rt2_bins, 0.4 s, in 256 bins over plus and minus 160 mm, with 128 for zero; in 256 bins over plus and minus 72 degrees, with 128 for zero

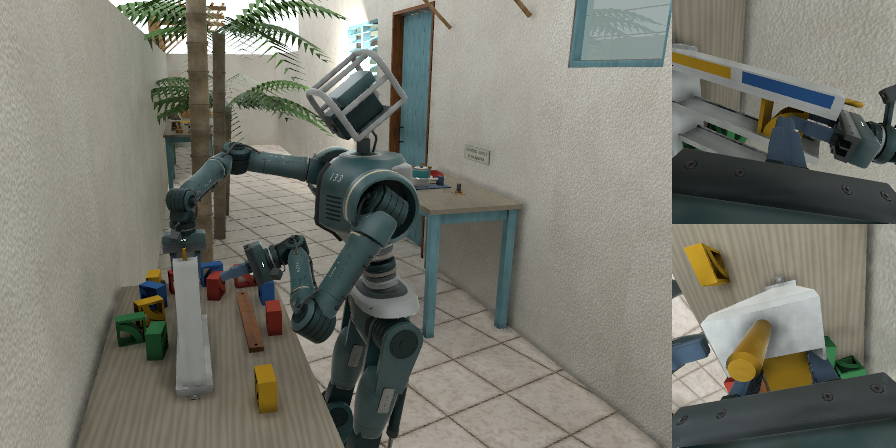R 517 -36 327, -1 0 -100, 100 0 -1, 48. L 417 -10 324, 95 -3 -31, 31 -3 95, 0. Base. Camera 492 1413 865, -25 -93 -27, -96 26 0

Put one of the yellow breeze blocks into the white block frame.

0 128 128 128 128 128 128 167 157 87 130 128 128 131 255 128 128 128
